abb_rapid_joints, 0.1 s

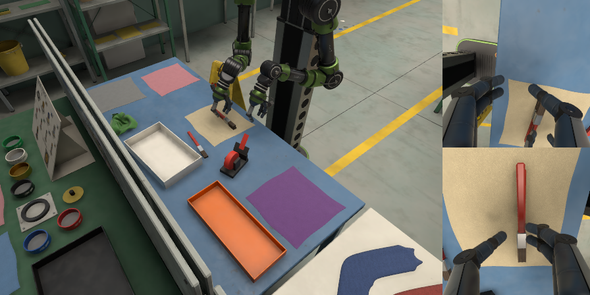R joints -41 -1 117 -24 -84 -145, 419 18 56, 0 0 -100, -100 -3 0, 30, tips 0 -24 145, 12 23 147, -12 23 147. L joints -17 -28 143 -13 -77 -161, 326 172 77, 0 0 -100, 100 6 0, 39, tips 0 29 145, 12 -28 146, -12 -28 146. Torso joints 598. Base. Camera 1062 915 944, -40 -57 -72, -80 60 -3
T_ROB_R: MoveAbsJ [-41.3,-0.8,116.6,-24.2,-83.5,-144.7], vmax, fine, tool0;
T_ROB_R: g_MoveTo 30.4;
T_ROB_R: Set_thumb [0.0,-24.5,145.3];
T_ROB_R: Set_index [11.5,23.0,146.8];
T_ROB_R: Set_middle [-11.5,23.1,146.9];
T_ROB_L: MoveAbsJ [-16.9,-28.2,143.1,-13.4,-76.9,-160.9], vmax, fine, tool0;
T_ROB_L: g_MoveTo 39.5;
T_ROB_L: Set_thumb [0.0,28.8,145.3];
T_ROB_L: Set_index [11.5,-27.6,146.5];
T_ROB_L: Set_middle [-11.5,-27.9,146.5];
Set_torso [597.7];
Set_base [0.0,0.0,0.0];

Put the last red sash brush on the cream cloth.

T_ROB_R: MoveAbsJ [-40.0,3.9,114.0,-24.2,-85.5,-145.5], vmax, fine, tool0;
T_ROB_R: g_MoveTo 29.8;
T_ROB_R: Set_thumb [0.0,-23.9,145.3];
T_ROB_R: Set_index [11.5,22.7,146.8];
T_ROB_R: Set_middle [-11.5,23.5,146.9];
T_ROB_L: Set_index [11.5,-26.9,146.4];
T_ROB_L: Set_middle [-11.5,-28.1,146.4];
Set_base [0.0,0.2,0.0];
